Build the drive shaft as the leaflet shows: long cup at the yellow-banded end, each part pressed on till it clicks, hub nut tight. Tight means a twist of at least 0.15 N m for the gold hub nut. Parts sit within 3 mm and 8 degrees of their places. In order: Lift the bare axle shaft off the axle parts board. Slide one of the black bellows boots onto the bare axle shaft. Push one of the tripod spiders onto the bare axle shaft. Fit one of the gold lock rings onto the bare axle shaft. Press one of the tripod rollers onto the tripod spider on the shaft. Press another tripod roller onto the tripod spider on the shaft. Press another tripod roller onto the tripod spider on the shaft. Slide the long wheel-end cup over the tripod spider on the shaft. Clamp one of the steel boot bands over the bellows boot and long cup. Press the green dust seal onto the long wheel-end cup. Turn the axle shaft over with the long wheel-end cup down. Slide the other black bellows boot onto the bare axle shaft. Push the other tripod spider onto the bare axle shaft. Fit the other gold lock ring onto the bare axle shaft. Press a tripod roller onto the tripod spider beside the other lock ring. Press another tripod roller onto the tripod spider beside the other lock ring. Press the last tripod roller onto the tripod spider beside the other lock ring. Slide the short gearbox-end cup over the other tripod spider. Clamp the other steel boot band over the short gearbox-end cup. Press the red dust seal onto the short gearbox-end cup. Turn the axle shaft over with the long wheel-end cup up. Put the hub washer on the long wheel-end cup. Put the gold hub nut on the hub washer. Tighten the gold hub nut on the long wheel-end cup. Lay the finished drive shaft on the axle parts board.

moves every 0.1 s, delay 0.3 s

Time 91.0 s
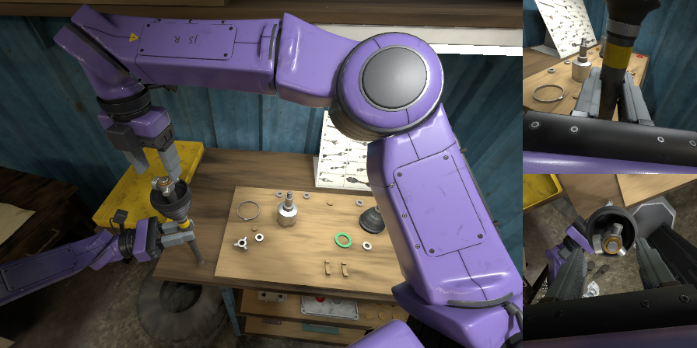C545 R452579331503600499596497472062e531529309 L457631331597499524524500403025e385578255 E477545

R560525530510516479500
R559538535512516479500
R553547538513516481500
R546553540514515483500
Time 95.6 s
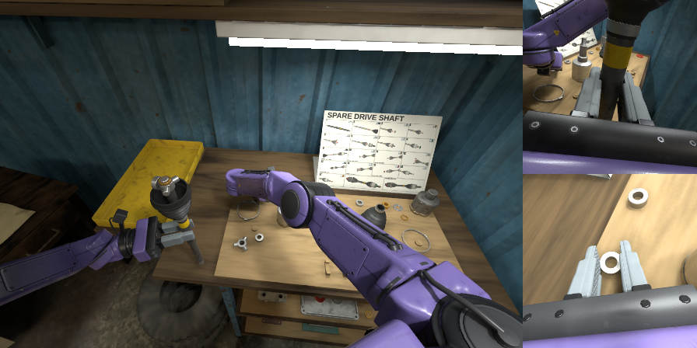C545 R521672397572561532541500409027e524594322 L457630331597499524524500403025e385578255 E477545

R474448500489483499500
R463442499484475499500
R455441498480469498500
R453442496478466497500
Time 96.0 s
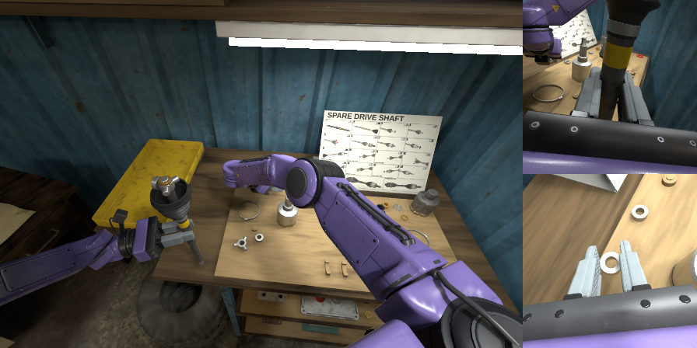C545 R518660397569563535547496412027e526581325 L457630331597499524524500403025e384578255 E477545

R453444493478464496500
R456447489479462495500
R458449485479461494500
R461452482480461493500
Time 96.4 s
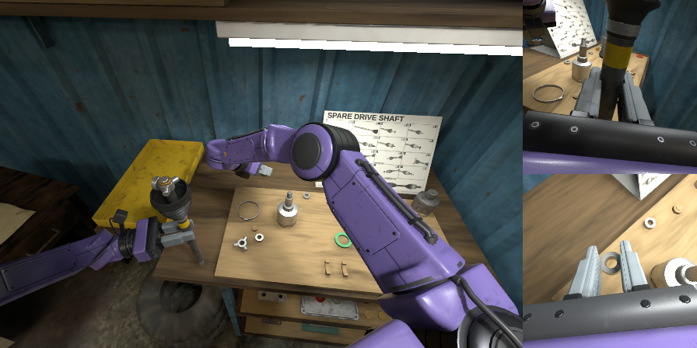C545 R503640397557571543575477438027e526562324 L457630331597499524524500403025e385578255 E477545

R464454480481461492500
R467457478482460490500
R470460475483459489500
R472463473484459489500
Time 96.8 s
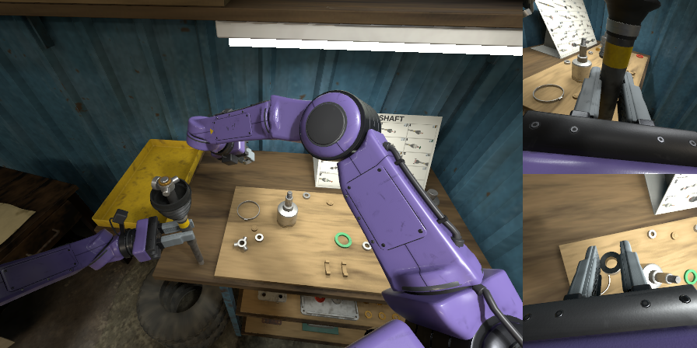C545 R489622391541578547591461487027e529548321 L457631331597499524524500403025e385578255 E477545

R473464472485459489500
R476466471487459488500
R478468469489458487500
R480471468491458487500
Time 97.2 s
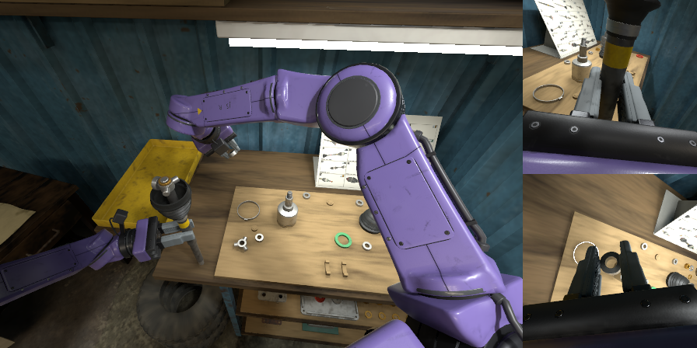C545 R478607382527584548578452539027e532538316 L457630331597499524524500403025e385578255 E477545

R481472467492458487500
R482473466493458486500e509481486
R483474465494458485500e508482485
R485476464496458485500e508483485
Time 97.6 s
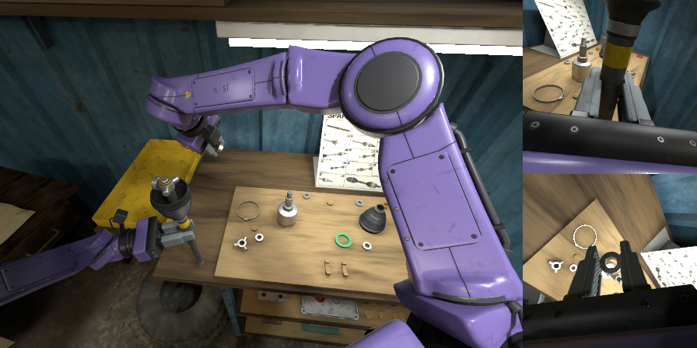C545 R470596371516586548540450577027e535530312 L457630331597499524524500403025e385578255 E477545

R487478464498458484500
R488479464499458484500
R489480463500458484500
R489480463501458483500
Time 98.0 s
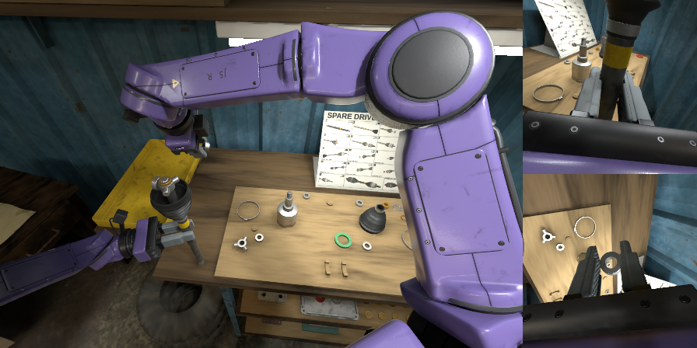C545 R464587359506587548488453587027e539524307 L457631331597499524524500403025e385578256 E477545

R490481463503458483500
R491482463504459481500
R493483462506460480500
R494484462508461479500
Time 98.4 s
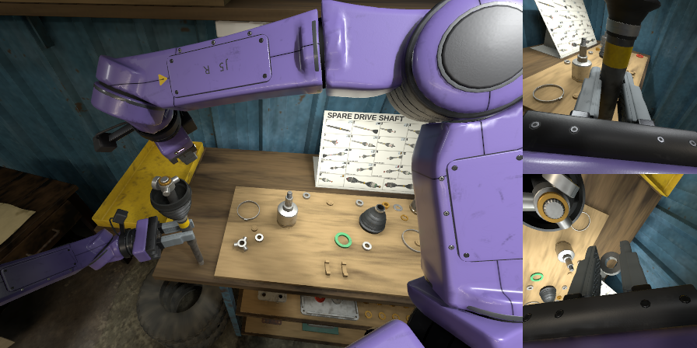C545 R460580345499586550438460567027e542519302 L457630331597499524524500403025e385578255 E477545

R495486462509462479500
R495487463509462479500
R494489465508464480500
R495497472507470484500
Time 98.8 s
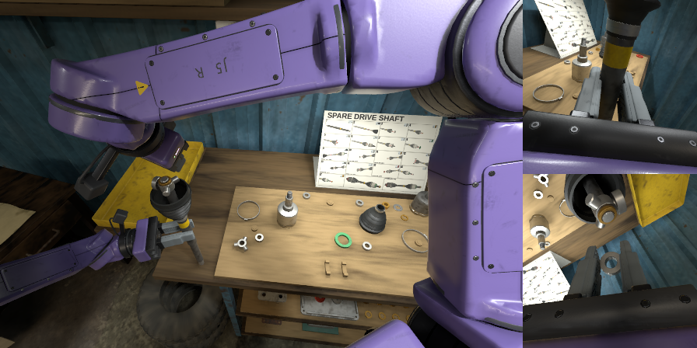C545 R458574332493583555406476525027e544515297 L457630331597499524524500403025e385578255 E477545

R497508480505479488500e499496492
R499519489503488493500e497499498
R500525495e495502502
R500523499e496503505
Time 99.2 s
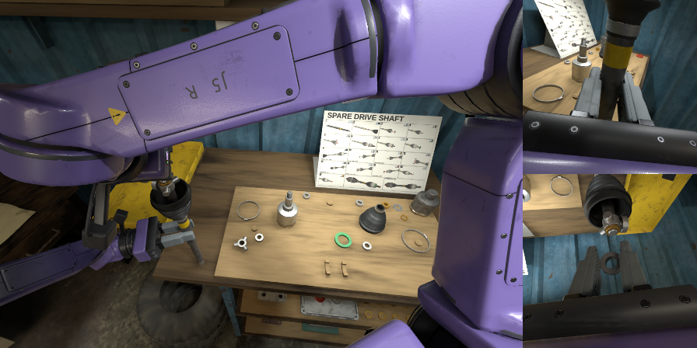C545 R456571320488580559401497483027e545512292 L457630331597499524524500403025e385578256 E477545

R500516500e497502503
hold
R500503500
hold
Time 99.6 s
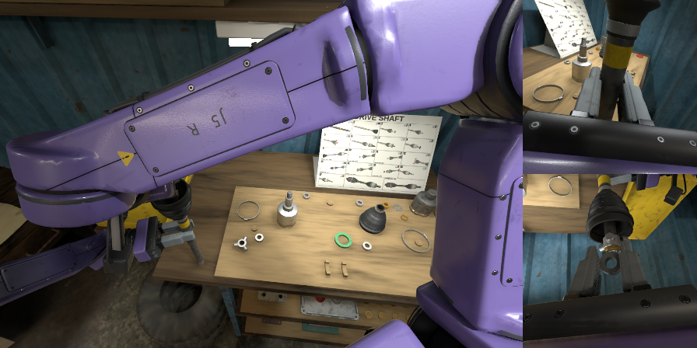C545 R456579318487579560403502476027e543512291 L457631331597499524524500403025e385578255 E477545

hold
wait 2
R500504501
R500509502
R499517504
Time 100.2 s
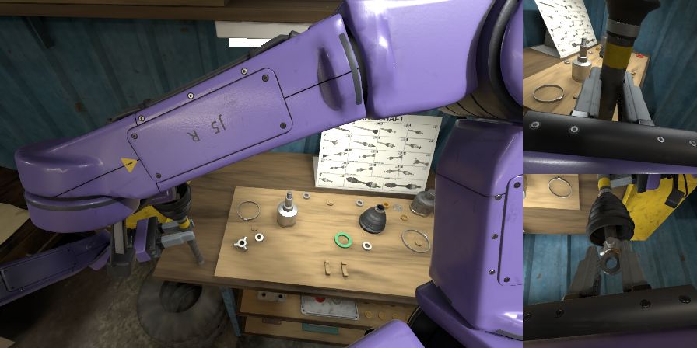C545 R456580318487579560403502476027e543512292 L457631331597499524524500403025e385578255 E477545

R499523505
R499524506
R499520506
R499512505
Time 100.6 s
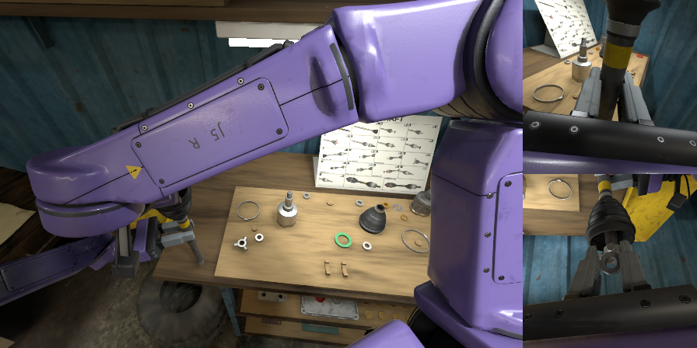C545 R455584319487579560403502476027e542513293 L457631331597499524524500403025e385578255 E477545

R498505505
R498501506
R498501507
R499500507
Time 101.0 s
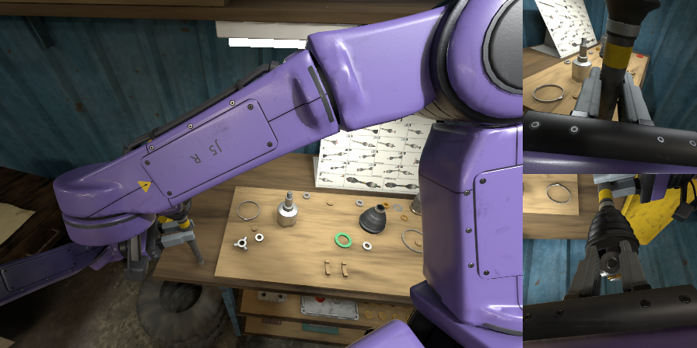C545 R455590321487579560403502476027e540515295 L457631331597499524524500403025e385578255 E477545

R499500505
hold
hold
R500500501
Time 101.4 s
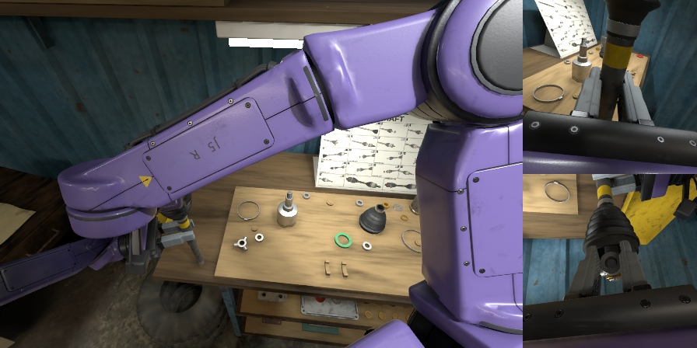C545 R455590323487579560403502476027e539515296 L457631331597499524524500403025e385578255 E477545

hold
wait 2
R500500500501500500516
hold
hold
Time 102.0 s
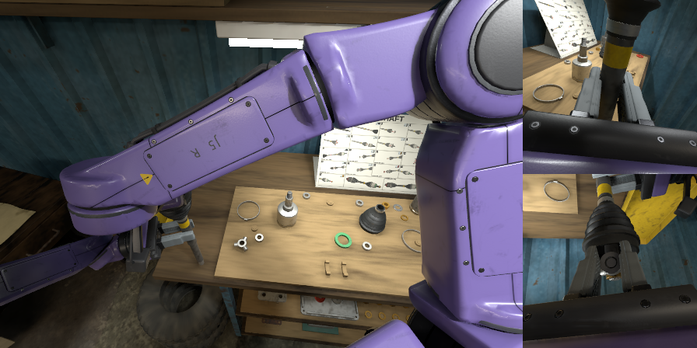C545 R455590324487579560403502476027e539515296 L457631331597499524524500403025e385578255 E477545

hold
hold
R500496499
R500490498
R500476495
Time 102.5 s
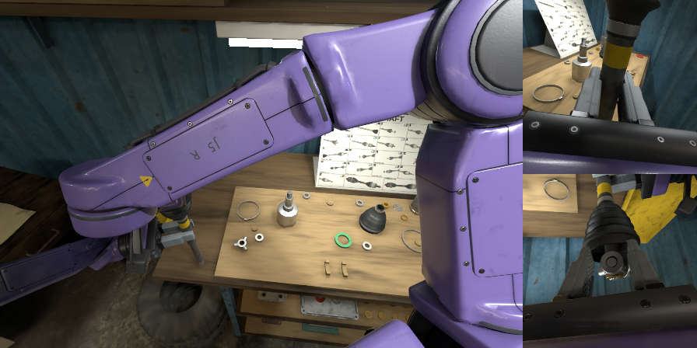C545 R455590324487579561403502476043e539515296 L457631331597499524524500403025e385578255 E477545

R499464494501501502517
R491457500506505507500
R480456508512511512500
R467460521517520521500
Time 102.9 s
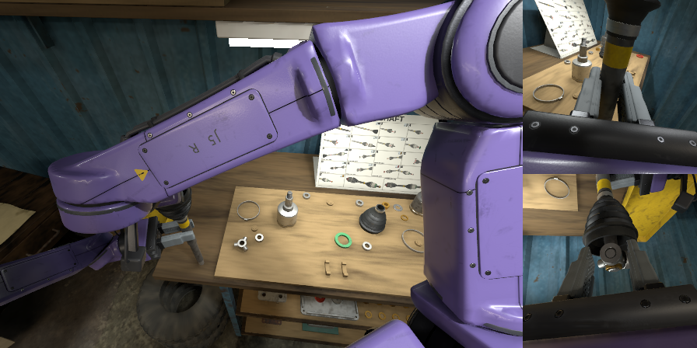C545 R455585322487578561403502476043e540514295 L457631331597499524524500403025e385578255 E477545

R458466530517527529500
R459475532508532534500
R467483529496534535500
R482494522483534532500
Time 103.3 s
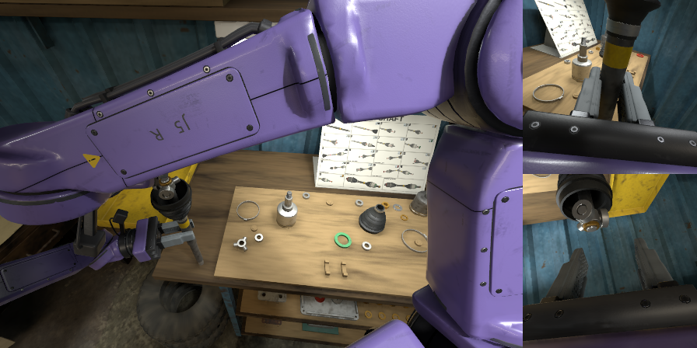C545 R447570326485566573401487491060e537512288 L457631331597500524524500403025e384578256 E477545

R497504514473534528500
R511513505465534523500
R521518498461534517500e508513528
R530523492458533511500
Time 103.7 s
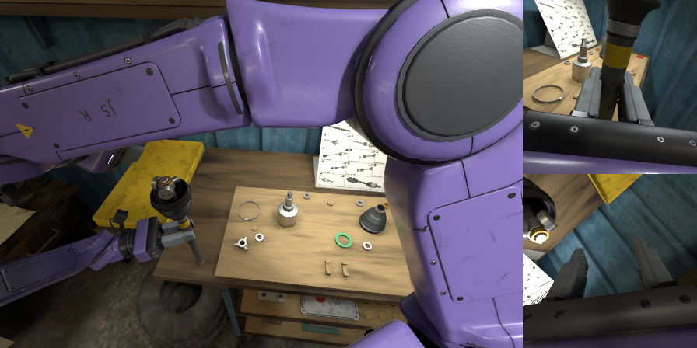C545 R437565335491567574418452533060e526516288 L457631331597499524524500403025e385578255 E477545

R535526488457532506500
R535527486461528503500
R531526488467522501500
R522521491478514499500
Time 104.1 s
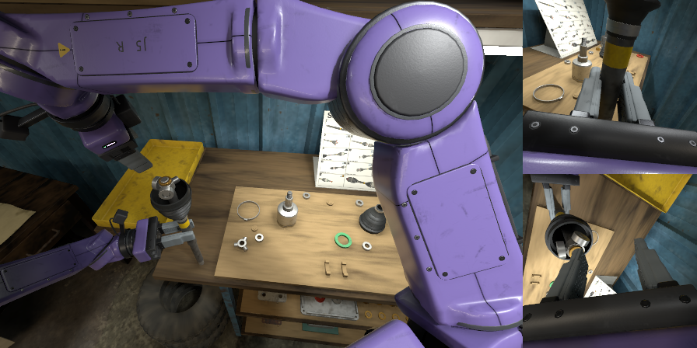C545 R444571334498593538452466581060e527521297 L457631331597499524524500403025e385578255 E477545

R512515495488507499500
hold
hold
hold
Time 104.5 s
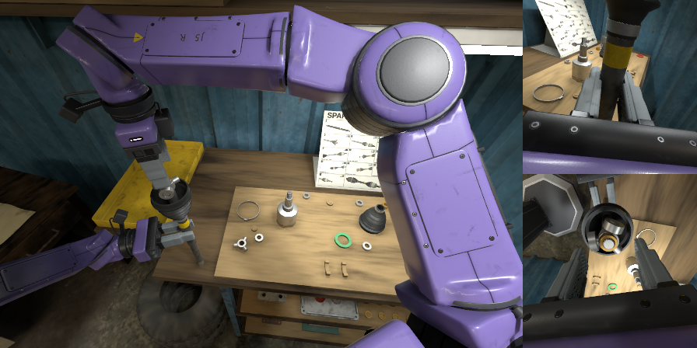C545 R454580330502600502475498597060e534526307 L457631331597500524524499403025e384578255 E477545

R500501500500500500500
hold
R500500500
R500500501
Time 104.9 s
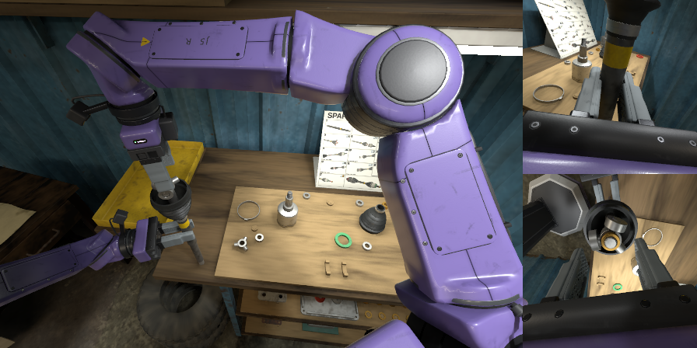C545 R455581330502600500476501597060e535527309 L457631331597499524524500403025e385578255 E477545

R499504500500499500500
R499509500500498500500
R500516500
R500520501500498500500
R500520500
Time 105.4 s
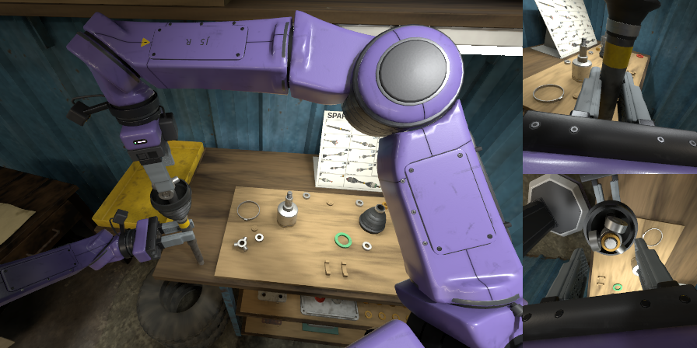C545 R455581330502600500476500597060e535527309 L457631331597499524524500403025e385578255 E477545

R500516500
R500509500
R500504500500500500460
R500501500500500500460
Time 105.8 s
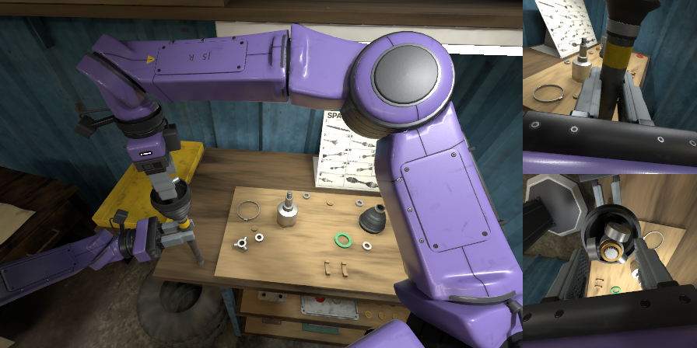C545 R455587330502600500474501597060e535529311 L457631331597499524524500403025e385578255 E477545

R500500500500500500460
hold
hold
hold
R500500500499500500460
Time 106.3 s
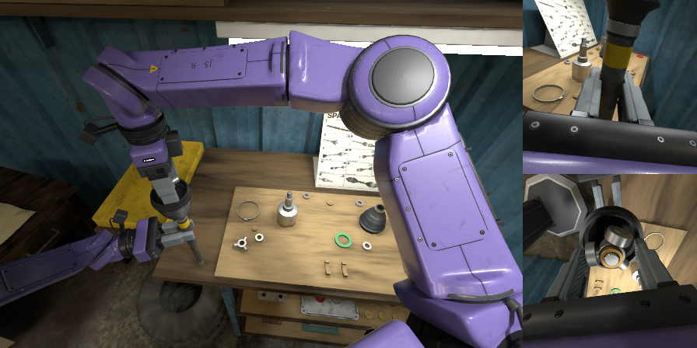C545 R455590330502600500474500596060e535530312 L457631331597499524524500403025e385578255 E477545

R500500501499500500490
R500500501500501500490
R499500500500507500490
R499500499501516500500
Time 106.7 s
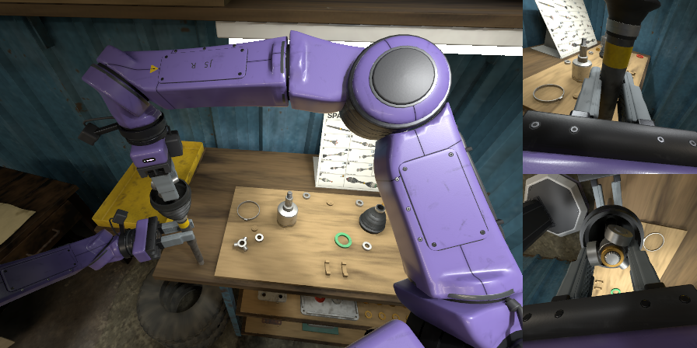C545 R455590330502600500474501596043e535530312 L457631331597499524524500403025e385578255 E477545

R499500498501531500500
R499500498501543500500e498495495
R498500498501552500500
R497500498501555500500
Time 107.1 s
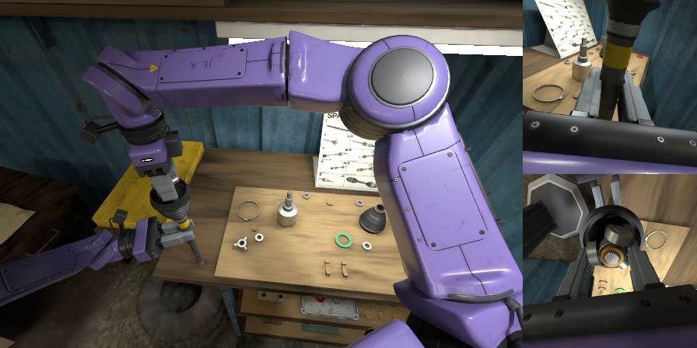C545 R455590330502600500478501598043e535530312 L457631331597499524524500403025e385578255 E477545

R497500498501556500500
R497500499501556500500
R497500499502556500500
R497500500502555500500e494495492
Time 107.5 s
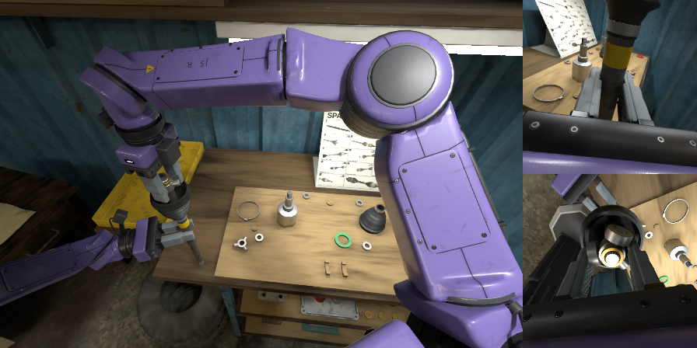C545 R454590329502600500538500593043e534529310 L457631331597499524524499403025e385578255 E477545

R496500500501555500500
R496500501501556500500
R496500502501556500500
R497500503501554499500
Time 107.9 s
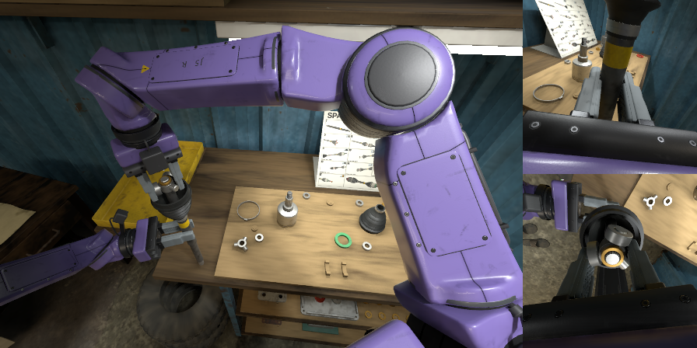C545 R453590328502600500588498548043e533527308 L457631331597500524524499403025e385578255 E477545

R498500502501544499500
R499500501501531499500
R499500501501517500500
R500500501500507500519
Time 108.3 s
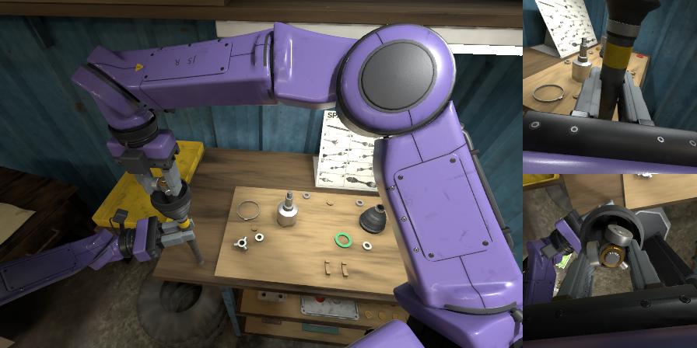C545 R452590329502600499598498483043e531526306 L457630331597500524524500403025e385578255 E477545

R500500501
hold
R500500500500500500500
hold
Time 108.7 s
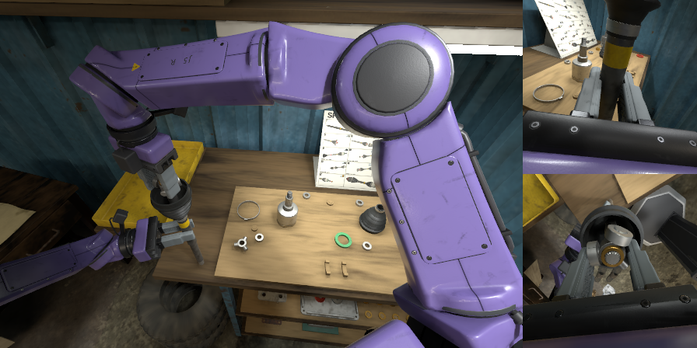C545 R451590329502600500590498456045e530526305 L457630331597499524524500403025e385578255 E477545

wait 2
R500496500500498500500
R500491500500495500500
R504481498500487500500e504492494
R510473494499480500500e510488492
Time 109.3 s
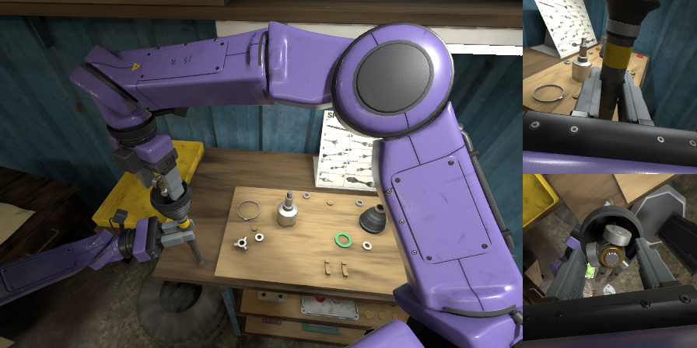C545 R451590329502600500590498456062e530526305 L457630331597499524524500403025e385578255 E477545

R522472488498475500500
R535477485497476500484
R551488489493489499500
R563497496489504497500
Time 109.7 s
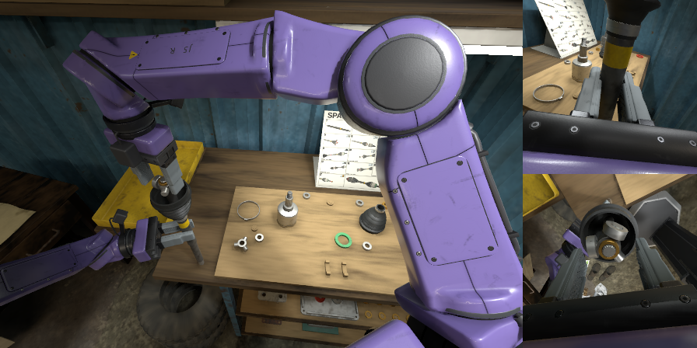C545 R453584328502600500595498468062e531523303 L457631331597499524524500403025e385578255 E477545

R571507504486518495500
R574514508486524492500
R575521509488526490500
R575526508492525487500
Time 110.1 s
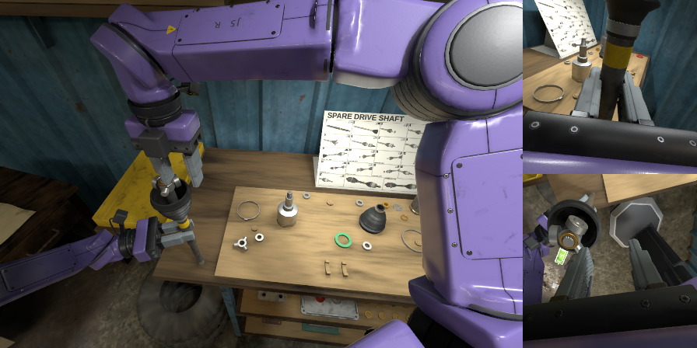C545 R468578324503600494599496484046e546519304 L457631331597499524524500403025e385578256 E477545

R574532508496523485500e540504495
R572537508500520484500e534503493
R570542508503518483500
R568545508507516482500
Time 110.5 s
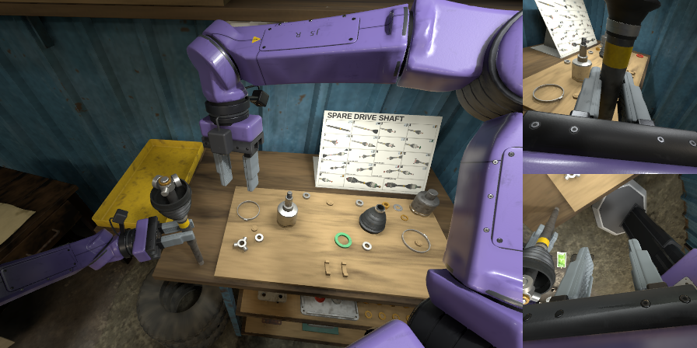C545 R494585327508597478589483458046e565521305 L457631331597500524524500403025e384578255 E477545

R566549508510514481500
R564551508514512481500
R562554508517511481500
R560555508520509481500
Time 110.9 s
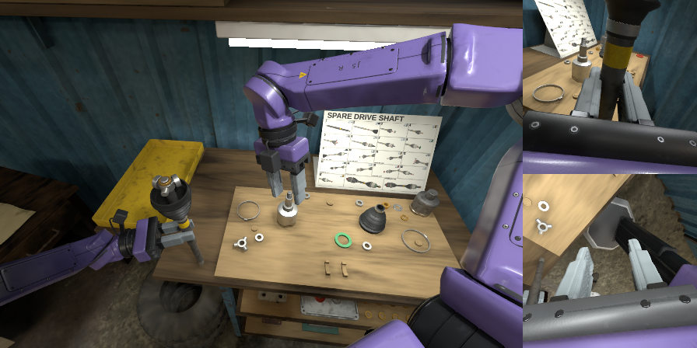C545 R515596329519595476575470441046e577523303 L457631331597499524524500403025e385578255 E477545

R558557507523508480500
R556558507525506480500
R553559507527505481500
R551559506529504482500
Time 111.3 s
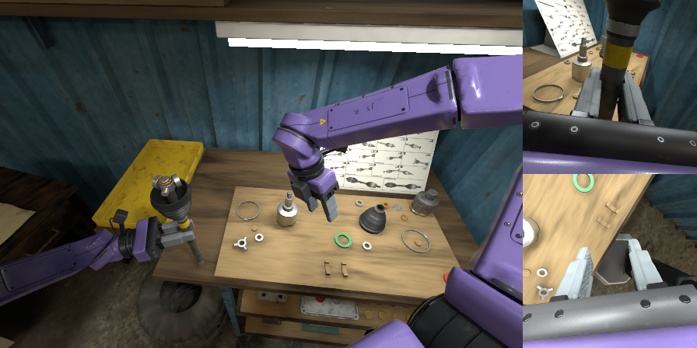C545 R540617332539591490556467424046e581524302 L457631331597500524524500403025e384578255 E477545

R548559506529503483500
R544557505528501484500
R535553505521500489500
R526546505514500493500
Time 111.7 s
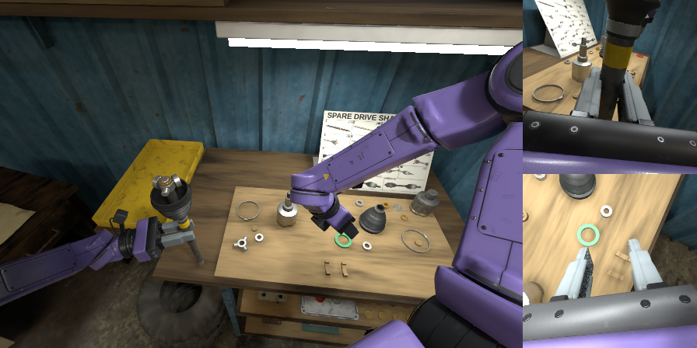C545 R559638335560579512544481412046e574527309 L457631331597500524524500403025e384578255 E477545

R516533504
R509521502
R503510501
hold
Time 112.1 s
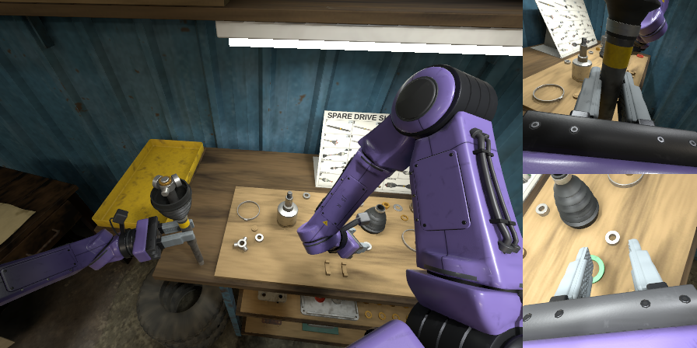C545 R572654336571564530541497409046e560542323 L457631331597500524524500403025e385578255 E477545

hold
hold
R502502501
R506505503e499502501
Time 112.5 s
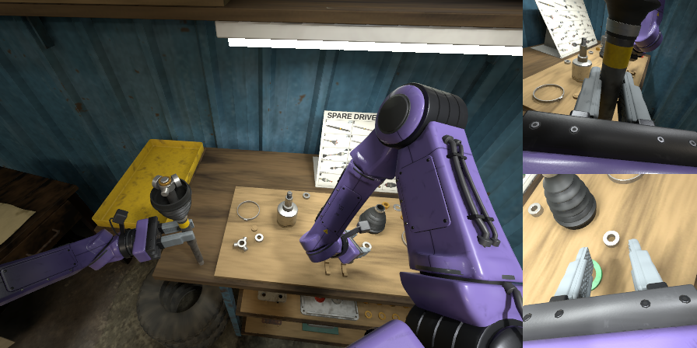C545 R575662337572561532540500409046e559547326 L457631331597499524524500403025e384578255 E477545

R514511506
R521517509500499500500
R525520511
R525521511e516518505
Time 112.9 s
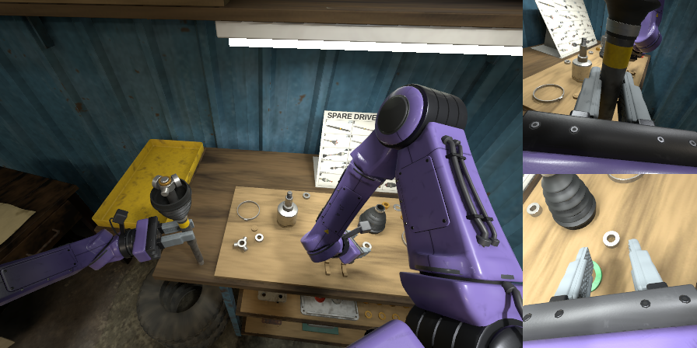C545 R576663338572562532540500409046e559548326 L457631331597500524524500403025e385578255 E477545

R521517509e519516503
R516513507e518513502
R510508504e512508501
R505505503
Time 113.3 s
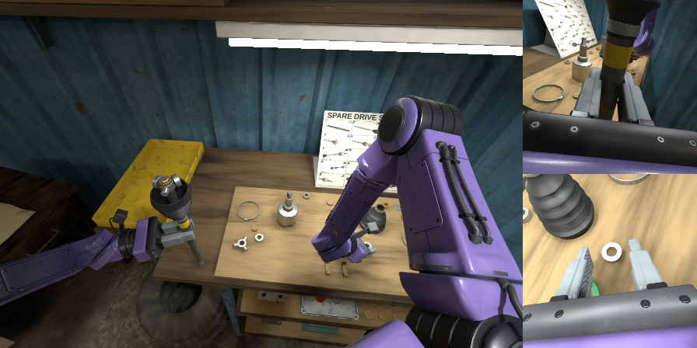C545 R584669341572562532541500409046e562553327 L457631331597500524524500403025e384578255 E477545

R502502501
R501501501500500500460
R500500500500500500460
R500500500500500500460
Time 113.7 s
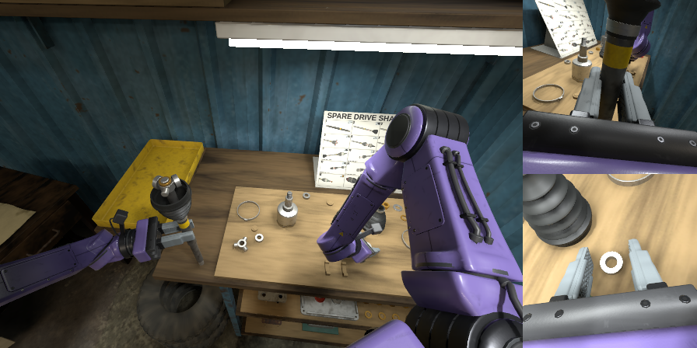C545 R588673343572562532541500409046e567557328 L457631331597499524524500403025e385578255 E477545

R500500500500500500490
R500499501500500500490
R500496500500500500490
R499491500
R498479500
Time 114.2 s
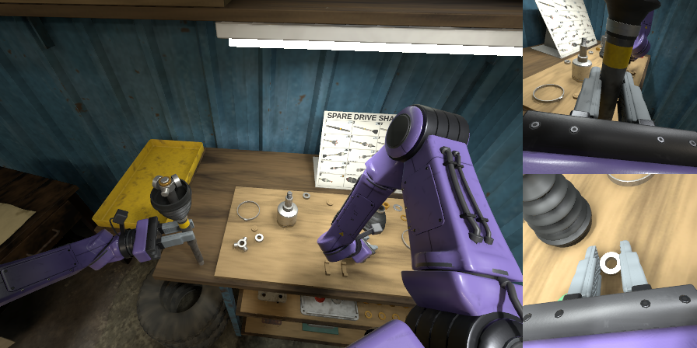C545 R588673343572562532541500409027e567557328 L457631331597499524524500403025e385578255 E477545

R494468501498498500500
R481459503493495499500
R466456505488491498500
R450454508483487497500
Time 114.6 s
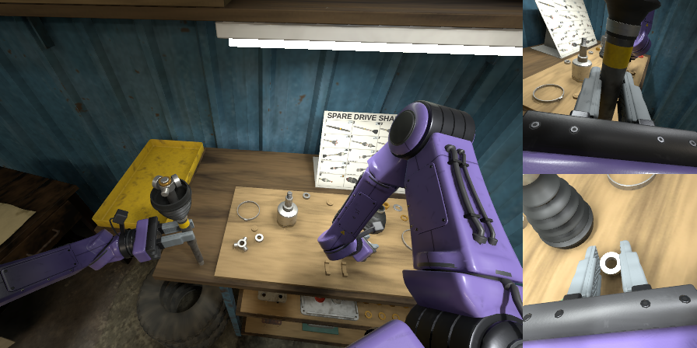C545 R588670343572562533541500409027e568554327 L457631331597499524524500403025e385578255 E477545

R441454509480484497500
R435454509478481497500
R434455508477478496500
R433455507477475496500e479471477
